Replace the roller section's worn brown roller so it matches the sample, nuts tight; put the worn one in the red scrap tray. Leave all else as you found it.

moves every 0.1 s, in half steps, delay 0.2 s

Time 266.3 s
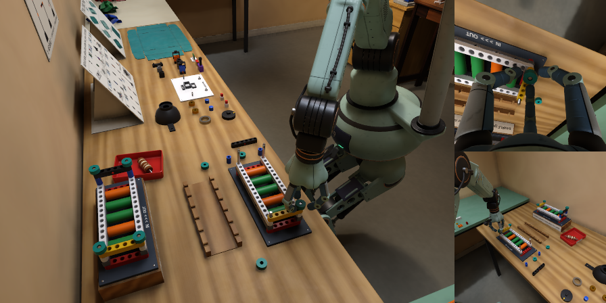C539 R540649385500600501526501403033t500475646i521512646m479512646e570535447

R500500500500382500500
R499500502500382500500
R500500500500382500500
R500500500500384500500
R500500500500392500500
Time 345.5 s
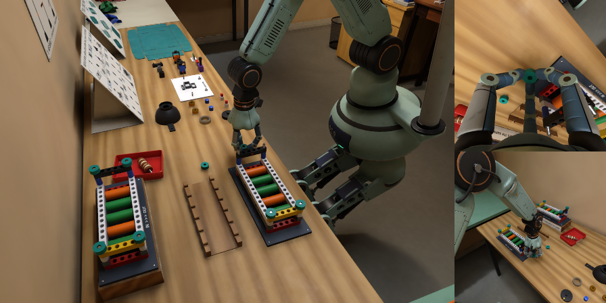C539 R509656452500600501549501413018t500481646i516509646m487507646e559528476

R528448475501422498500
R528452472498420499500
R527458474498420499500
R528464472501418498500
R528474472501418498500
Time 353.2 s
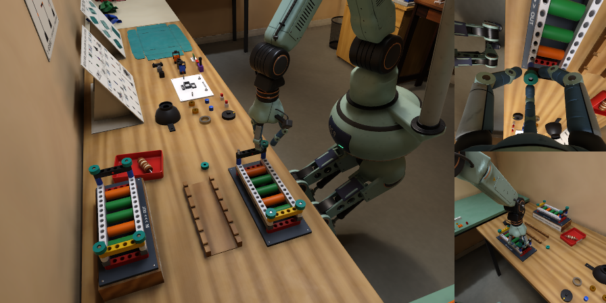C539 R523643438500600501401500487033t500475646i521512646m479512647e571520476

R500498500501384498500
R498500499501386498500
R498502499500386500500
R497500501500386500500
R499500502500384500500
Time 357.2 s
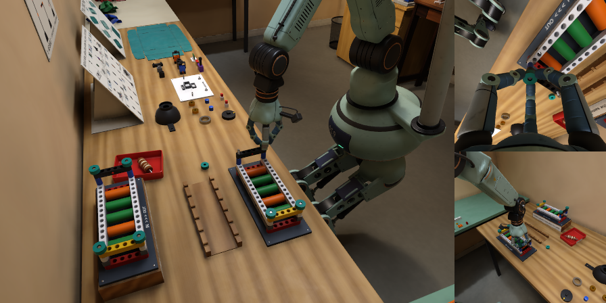C539 R523643438501600501407501464018t500482646i515509646m486509646e571521476

R500498500499616502500
R500498500500616500500
R500498500500616500500
R501498498500614500500t500515492m517486488
R501498498499614502500
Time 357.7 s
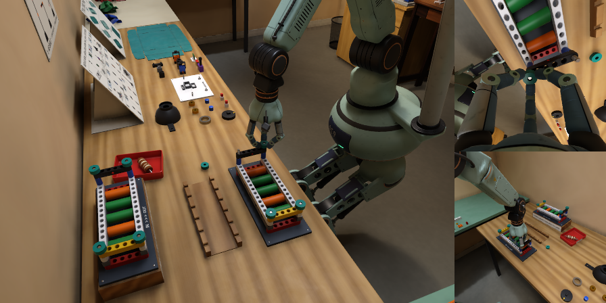C539 R523643438501600501425500566018t500482646i515509646m485509646e571521476

R500498500499616502500
R500498500500616500500
R500498500500614500500
R500498500500608500500
R500498500500568500500
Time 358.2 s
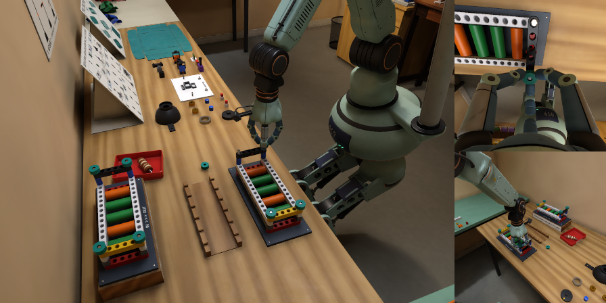C539 R523643438501600501523499597018t500482646i514509646m485509646e571521476

R498498499500522500500
Rt500512494i486491492m515487491
Rt500511495i488492493m513488492
Rt500509496i490493495m511490494
Rt500503499i496498498m504497498
R500498500500494500500t500499500i501501500m500501500
R500500500500484500500t500497500i503502500m498502500
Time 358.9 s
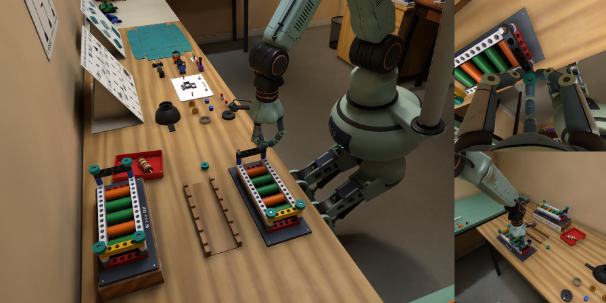C539 R523643438501600500560499580019t500482646i515509646m484509647e571521476

R500500500500470500500t500495500i504502500m496502500
R500500500500438500500m497502499
R500500500500404500500t500498500i503501500m497502500
R500500500500388500500t500499500i502501500m498501500
R500500500500386500500t500499500i502501500m498501500
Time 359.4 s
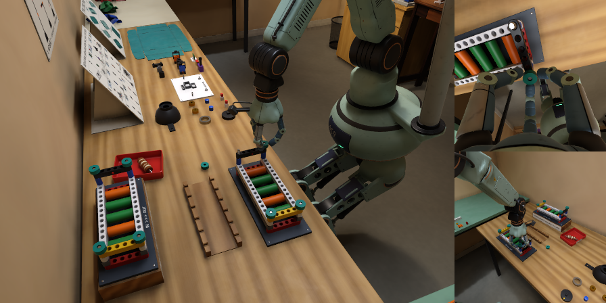C539 R523643438501600500537499593028t500477646i518511646m481511647e571521476

R500500500500386500500
R500500500500384500500
R500500500500384500500t500499500i501500500
R500500500500386500500
R500500500500384500500
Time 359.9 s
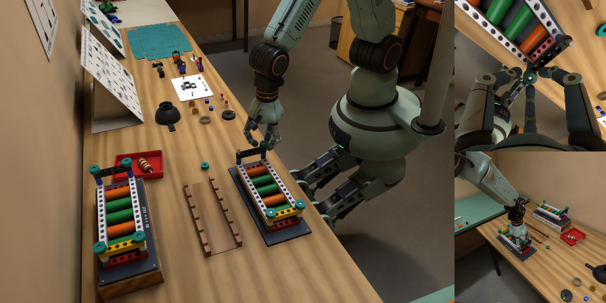C539 R523643438500600501435500576032t500476646i521513646m479512646e571520476

R500500500501386498500
R500500500501384498500
R500500500500384500500
R500500500500386500500
R500500500500386500500
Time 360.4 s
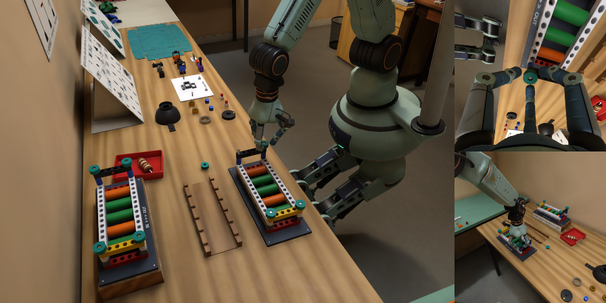C539 R523643438501600501402501478033t500475646i521513646m478512646e571521476

R500500500500386500500
R500500500500386500500
R500500500501386498500
R500500500501386498500
R500500500500384500500
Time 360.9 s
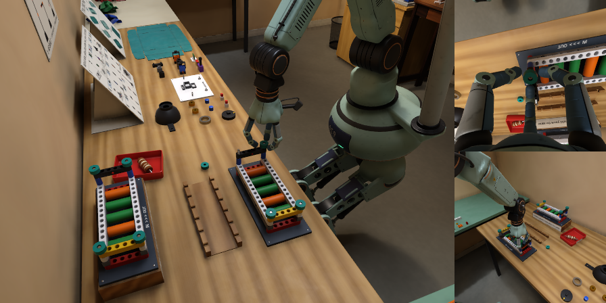C539 R523643438500600500474500404033t500475646i521513646m478512646e571520476

R500500500500384500500
R500500500500386500500
R500500500500386500500
R500500500500384500500
R500500500500386500500
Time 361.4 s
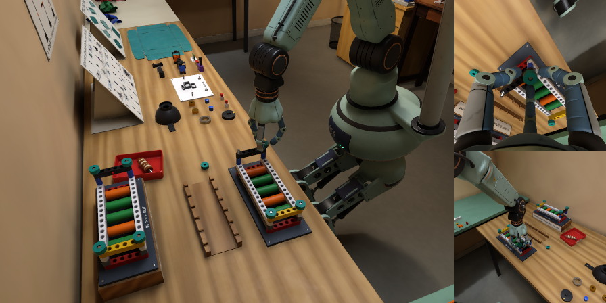C539 R523643438501600501573500431033t500475646i521513646m478512646e571521476

R500500500500386500500
R500500500500392500500
R500500500500434500500
R500500500500478500500
hold
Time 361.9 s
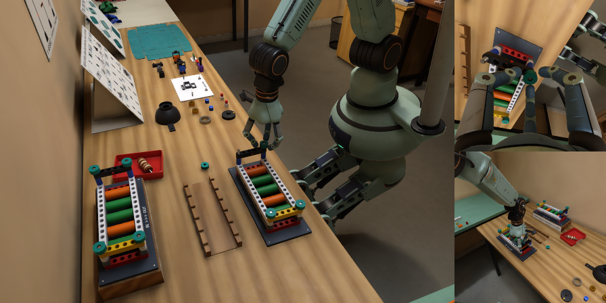C539 R523643438501600501595499530033t500475646i521513646m478512646e571521476

R500500500500500500500
hold
Rt500504500i496498500m504498500
R500500500500502500500
R500500500500504500500t500504500i496498500m504498500
R500500500500506500500t500504500i496498500m504498500
R500500500500510500500t500504500i496498500m504498500
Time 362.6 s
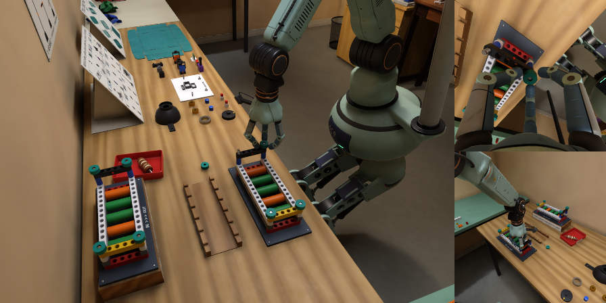C539 R523643438501600501592499539028t500478646i519511646m481511646e571521476

R500500500500516500500t500504500i496497500m504498500
R500500500500526500500t500501500i498498499m502498499
R500500500500560500500t500506497i491495495m509494495
R500500500500596500500t500512494i484492491m515490491
R500500500499612502500t500515492i480490488m518488488
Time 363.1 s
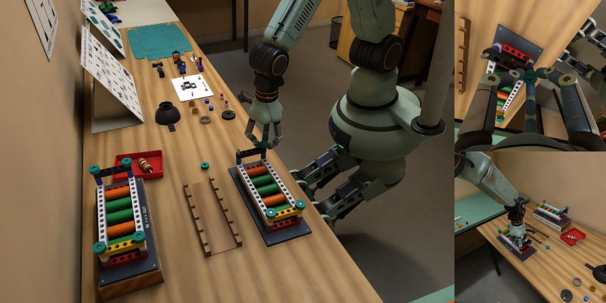C539 R523643438501600501596499526022t500481647i517509647m484510647e571521476

R500500500499614502500i480490488m518488488
R500500500500614500500
R500498500500616500500i480491489
R500498500500616500500m518487489
R500498500500614500500
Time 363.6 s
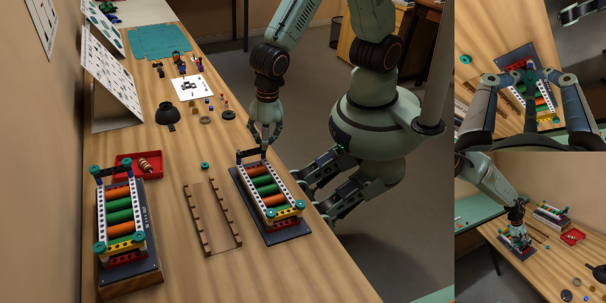C539 R523643438500600500575500434019t500483646i516508646m485510646e571520476

R500498500500612500500
R500498500500614500500
R500498500500616500500
R500498500500616500500
R499498502500614500500
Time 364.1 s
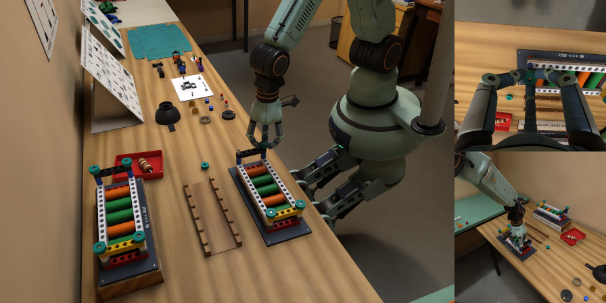C539 R523643438500600501477501403019t500483646i515508646m485509646e571520476

R499498502500614500500i480492489
R500498500500614500500
R500498500499614502500
R499498502499614502500
R499498502500614500500
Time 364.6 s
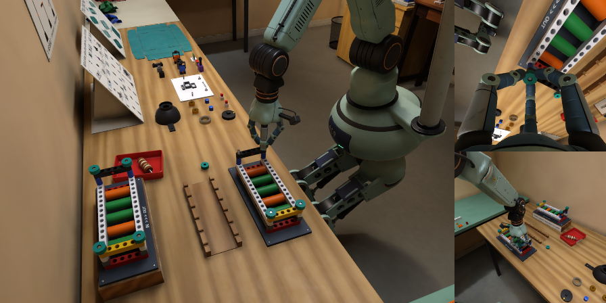C539 R523643438501600501403501475019t500483646i515509646m485509646e571521475

R500500500500614500500
R502498501500614500500
R502498501500616500500
R500500500500616500500
R502498501500614500500
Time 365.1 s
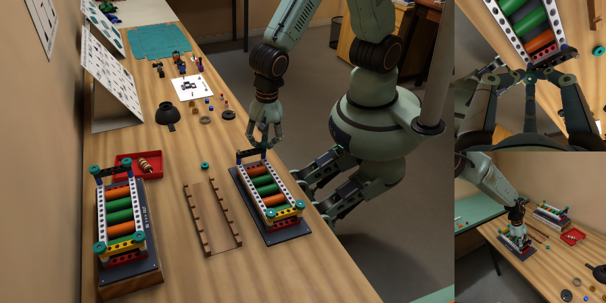C539 R523644438500600501432500573019t500483646i515509646m485509646e571521475

R502498501500614500500
R500500500500614500500
R500498500502606501500
R501498498502566501500
R501498498499524502500i480492489m518487488
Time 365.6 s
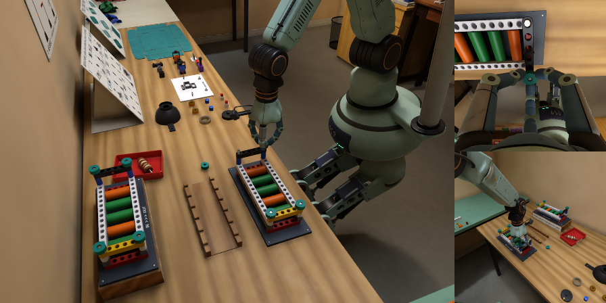C539 R523644438501600500532499595019t500483646i515509646m485509646e571521475

hold
hold
R500498500500496500500t500510495i485494492m514490492
R500498500500492500500t500504499i495498498m505496498
R501498498500486500500t500499500i501500500m499501500
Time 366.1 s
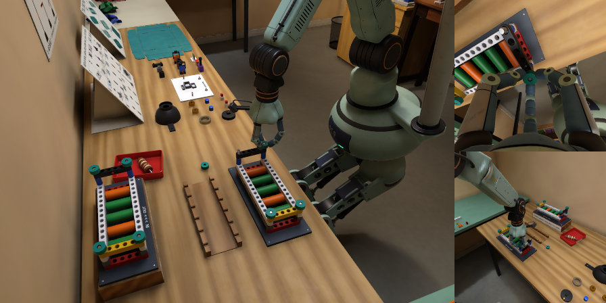C539 R523644438500600500559500581019t500483646i515509646m485509646e571521476

R501498498500472500500t500497500i503501500m498502500
R500500500500436500500t500495500i504502500m496503500
R500500500500402500500
R500500500501384498500t500498500
R500500500501382498500t500499500i502501500m498501500
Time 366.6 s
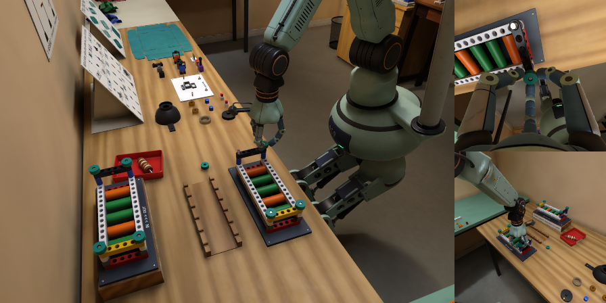C539 R523643438500600500535500594025t500479646i518510646m482511646e571521476

R500500500500382500500t500499500i502501500
R500500500500384500500t500498500
R500500500500382500500m499500500
R500500500500384500500
R500500500500382500500
